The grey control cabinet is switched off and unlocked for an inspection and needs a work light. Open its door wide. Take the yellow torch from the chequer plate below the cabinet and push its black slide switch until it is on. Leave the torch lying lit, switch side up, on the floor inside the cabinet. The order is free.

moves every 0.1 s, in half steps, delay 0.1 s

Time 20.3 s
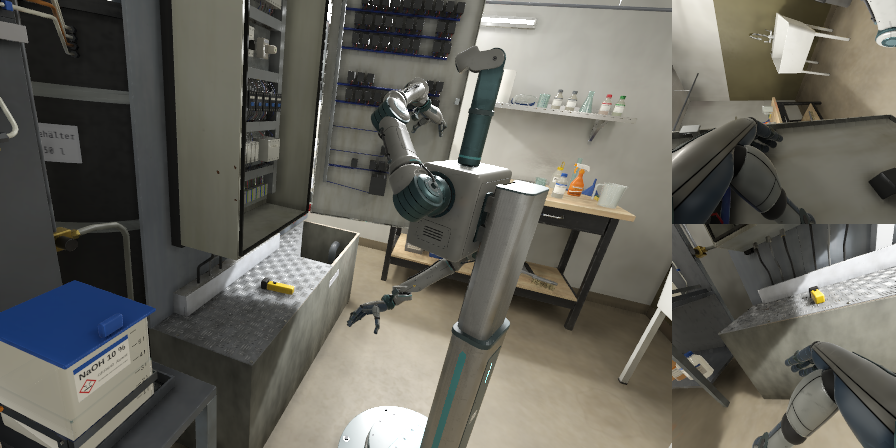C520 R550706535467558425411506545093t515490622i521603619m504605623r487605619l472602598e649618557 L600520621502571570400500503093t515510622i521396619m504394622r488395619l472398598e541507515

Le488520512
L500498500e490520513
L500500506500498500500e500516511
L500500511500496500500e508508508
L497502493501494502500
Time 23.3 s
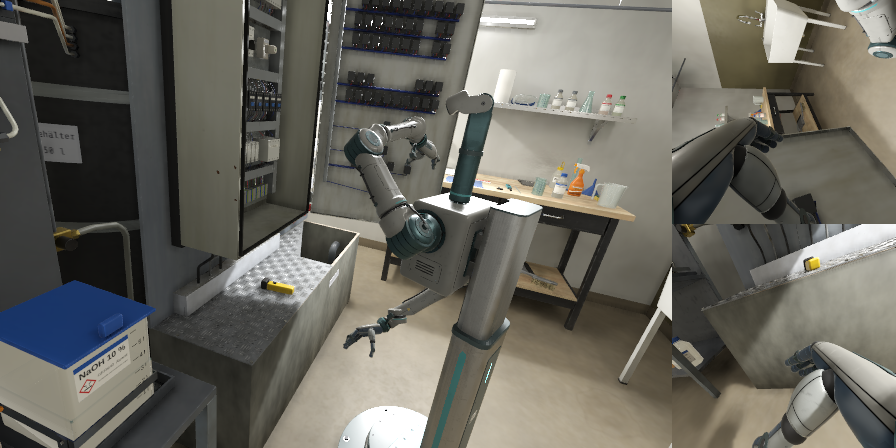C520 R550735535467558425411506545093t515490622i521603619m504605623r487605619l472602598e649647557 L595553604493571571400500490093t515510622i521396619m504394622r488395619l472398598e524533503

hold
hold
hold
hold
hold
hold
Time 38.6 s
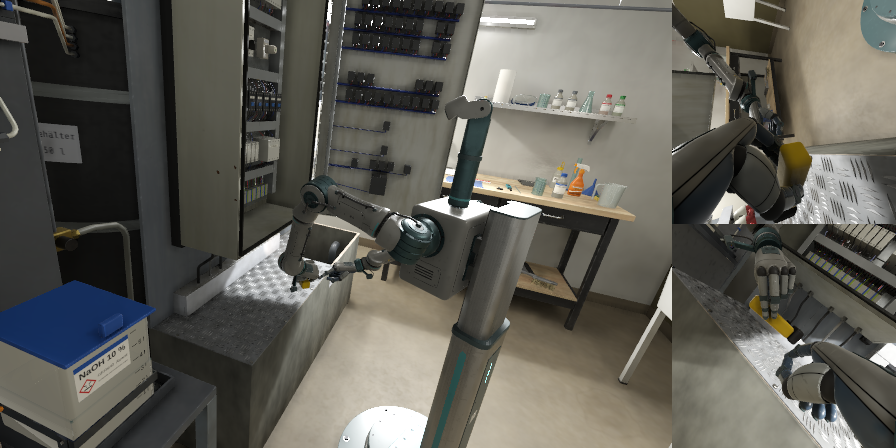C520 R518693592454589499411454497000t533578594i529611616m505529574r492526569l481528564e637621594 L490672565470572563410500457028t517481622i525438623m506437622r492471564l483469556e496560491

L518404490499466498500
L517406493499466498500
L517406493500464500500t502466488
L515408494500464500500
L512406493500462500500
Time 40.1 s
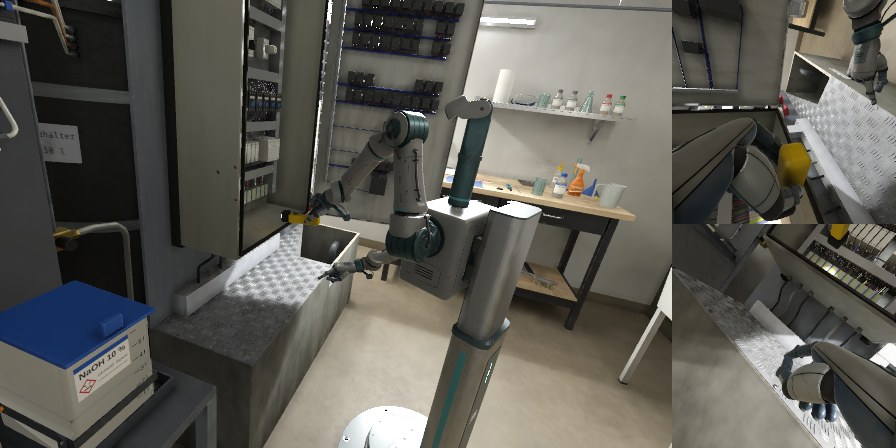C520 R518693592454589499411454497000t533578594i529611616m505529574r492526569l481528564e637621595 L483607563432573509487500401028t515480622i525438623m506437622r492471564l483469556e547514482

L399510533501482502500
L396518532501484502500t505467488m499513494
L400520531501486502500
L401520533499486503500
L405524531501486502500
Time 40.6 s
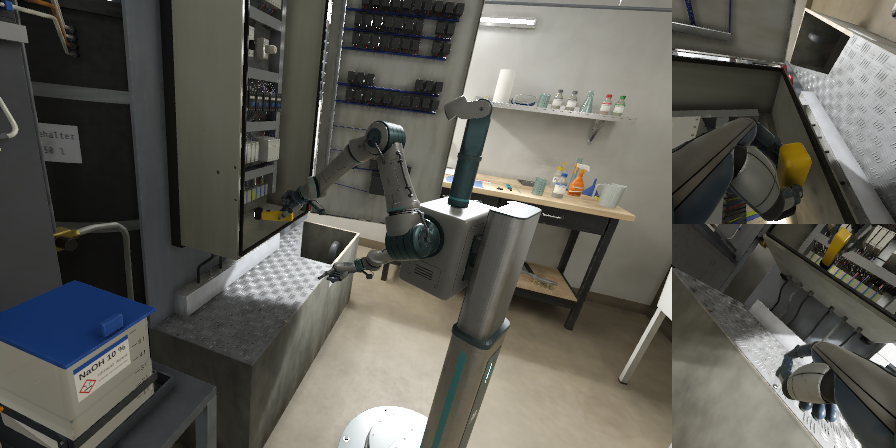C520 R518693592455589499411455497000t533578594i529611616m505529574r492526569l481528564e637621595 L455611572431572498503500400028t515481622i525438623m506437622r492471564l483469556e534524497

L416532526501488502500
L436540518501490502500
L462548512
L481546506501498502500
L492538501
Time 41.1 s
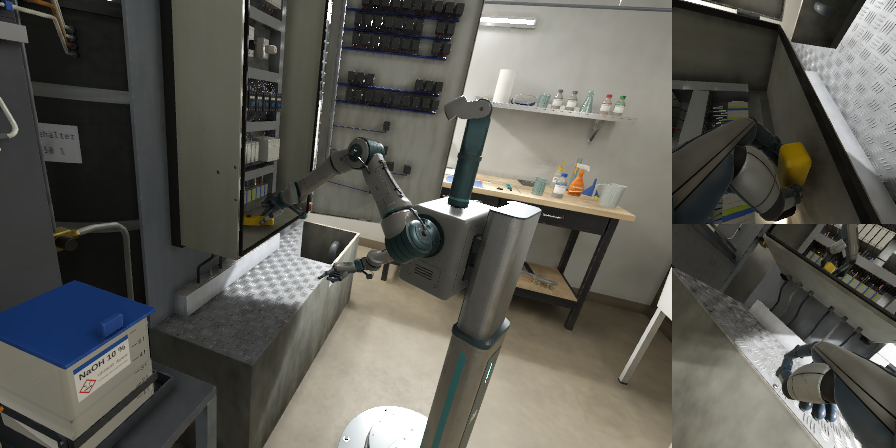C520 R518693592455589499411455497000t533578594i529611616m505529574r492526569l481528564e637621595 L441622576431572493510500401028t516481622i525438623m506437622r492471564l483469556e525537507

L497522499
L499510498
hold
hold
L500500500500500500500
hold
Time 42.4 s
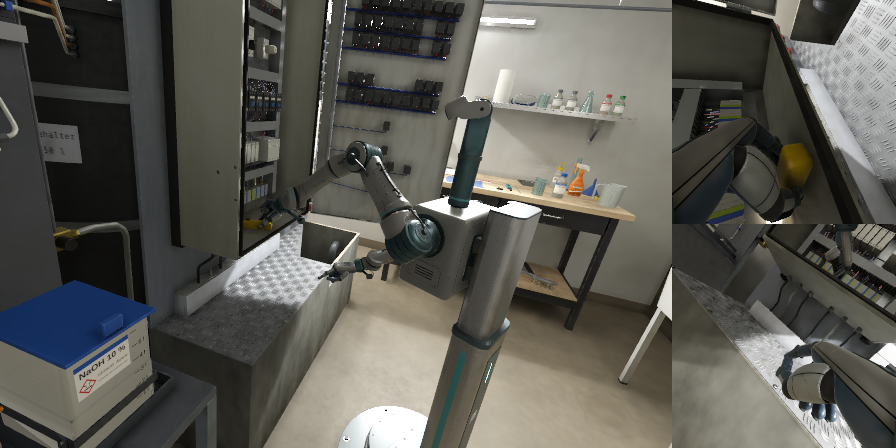C520 R518693592454589499411454497000t533578594i529611616m505529574r492526569l481528564e637621595 L440624577431572493510501401031t515483622i525437623m506436622r492471564l483469556e525538508

Lt501511499i500482500m500482500r500500504l500500502
Lt500512500i501477499m500481500r500501506l500501506
Lt499504500i500479498m500486500r500499509l500500507
Lt499498501i499489499l500499510
Li499499500r500498505
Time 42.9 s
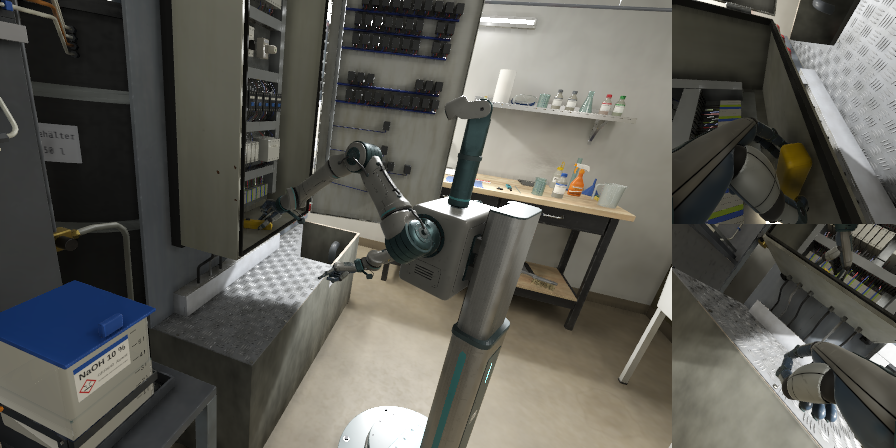C520 R518693592455589499411455497000t533578594i529611616m505529574r492526569l481528564e637621595 L440624577431572493510501401064t515493621i525413622m506416622r492471572l482469563e525538508

L500498500i499503501m500499501r500499503l500499503
L504486500t500499500r500499503l500499502
L511470500499500498500i500502500l500499502
L522454500499502498500i500501500l500499503
L532442498500506500500
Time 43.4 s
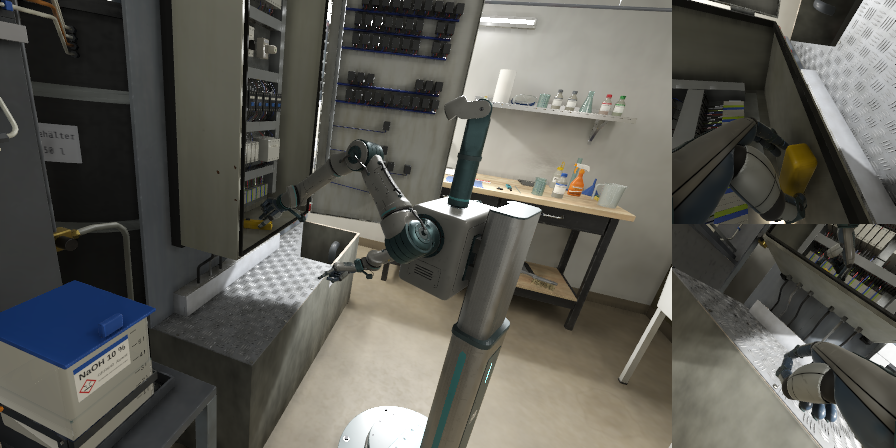C520 R518693592455589499411455497000t533578594i529611616m505529574r492526569l481528564e637621595 L442620577431572493510500401060t515490622i524415623m506415623r492469578l482468569e527534506

L550442490498512501500
L567452485500518500500
L577460483500522500500
L581464481499524498500
L578468480499522498500
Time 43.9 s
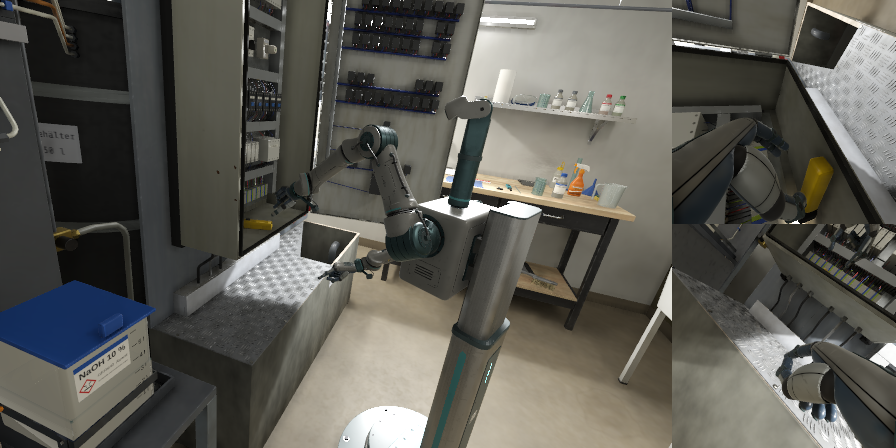C520 R518693592454589499411454497000t533578594i529611616m505529574r492526569l481528564e637621595 L459606574430572504495500400060t515490622i524415623m506415623r492469578l482468570e534521490

L568474482500520500500
L557478487500516500500
L542484491499512498500
L524492494499508498500
hold
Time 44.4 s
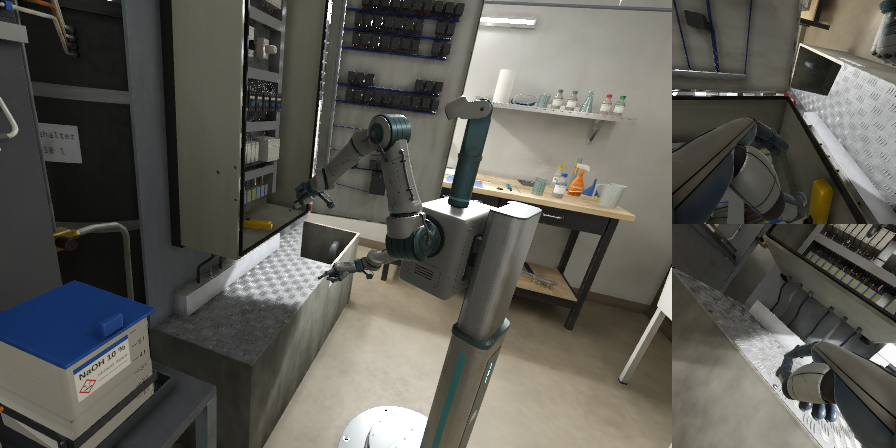C520 R518693592454589499411454497000t533578594i529611616m505529574r492526569l481528564e637621595 L475600570432572514479500402060t515490622i524415623m506415623r492469578l482468570e536515479

L500500500
hold
hold
hold
hold
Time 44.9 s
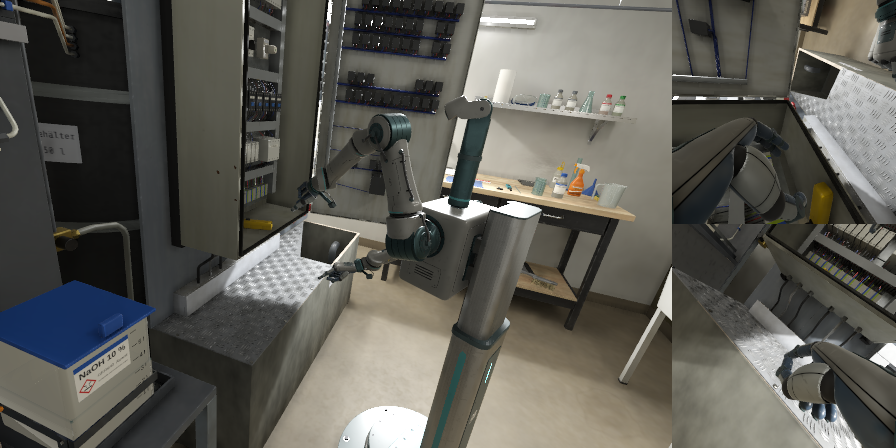C520 R518693592455589499411455497000t533578594i529611616m505529574r492526569l481528564e637621595 L475600570432572515479500402060t515490622i524415623m506415623r492469578l482468570e536515478

hold
hold
hold
hold
hold
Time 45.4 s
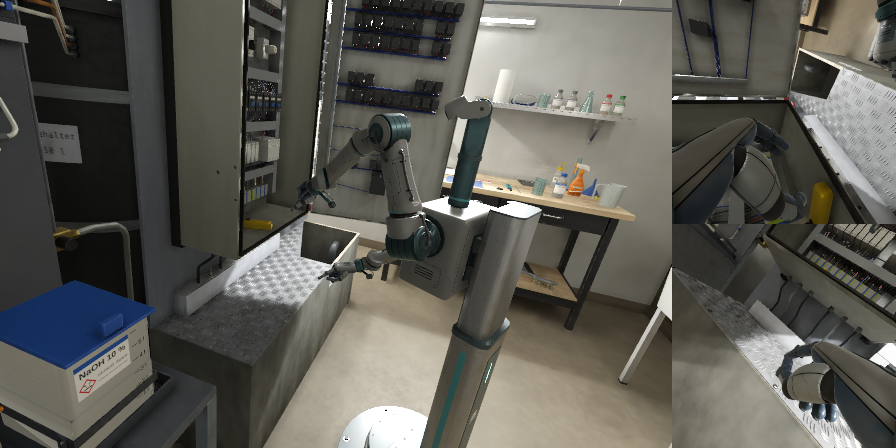C520 R518693592455589499411455497000t533578594i529611616m505529574r492526569l481528564e637621595 L475600570432572515479500402060t515490622i524415623m506415623r492469578l482468570e536515478

done
